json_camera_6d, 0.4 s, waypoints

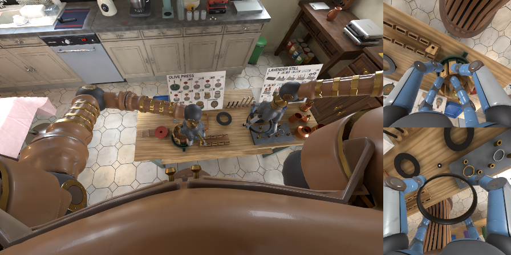R 417 -33 810, 0 42 91, 37 84 -39, 140, tips 0 -80 179, 79 0 179, 0 80 179, -80 -1 179. L 6 56 826, 0 41 91, -23 89 -40, 34, tips 0 27 179, 27 0 179, 0 -27 179, -27 0 179. Base. Camera 1743, 0 -42 -91
{"right": {"position": [0.417, -0.033, 0.810], "rotation": [0.928, -0.338, 0.155, 0.372, 0.842, -0.392], "gripper": 0.140, "thumb": [0.000, -0.080, 0.179], "index": [0.079, 0.000, 0.179], "middle": [0.000, 0.080, 0.179], "ring": [-0.080, -0.001, 0.179]}, "left": {"position": [0.006, 0.056, 0.826], "rotation": [0.973, 0.207, -0.098, -0.229, 0.887, -0.401], "gripper": 0.034, "thumb": [0.000, 0.027, 0.179], "index": [0.027, 0.000, 0.179], "middle": [0.000, -0.027, 0.179], "ring": [-0.027, 0.000, 0.179]}, "base": [0.000, 0.000, 0.000]}

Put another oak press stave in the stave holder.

{"right": {"position": [0.417, -0.033, 0.810], "rotation": [0.928, -0.339, 0.153, 0.372, 0.842, -0.390], "gripper": 0.125, "thumb": [0.000, -0.060, 0.177], "index": [0.044, 0.003, 0.174], "middle": [-0.001, 0.045, 0.175], "ring": [-0.044, 0.003, 0.174]}, "left": {"position": [-0.023, 0.064, 0.855], "rotation": [0.998, 0.056, -0.027, -0.062, 0.908, -0.414], "gripper": 0.033, "thumb": [0.000, 0.027, 0.179], "index": [0.027, 0.000, 0.179], "middle": [0.000, -0.027, 0.179], "ring": [-0.027, 0.000, 0.179]}, "base": [0.000, 0.000, 0.000]}
